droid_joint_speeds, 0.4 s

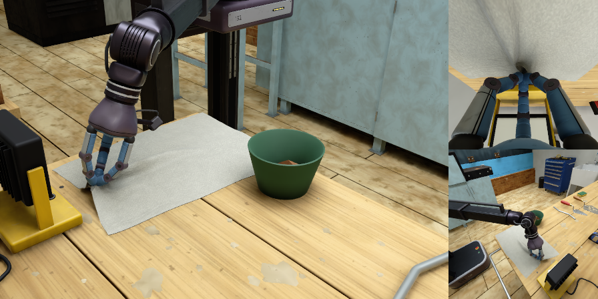R joints 53 249 251 -16 -72 -18, 609 -850 881, -2 -40 -92, 85 -50 20, 0, tips 0 -8 147, 4 4 146, -6 4 148. Torso joints 627. Camera 1331 -1200 1369, -64 59 -49, 67 74 1

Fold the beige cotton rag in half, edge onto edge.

[-0.07, -0.039, -0.039, -0.28, 0.21, 0.17, 0.96, 0.000, 0.003, -0.001, -0.004, -0.001, -0.003, 0.004, -0.004, -0.003, -0.001]
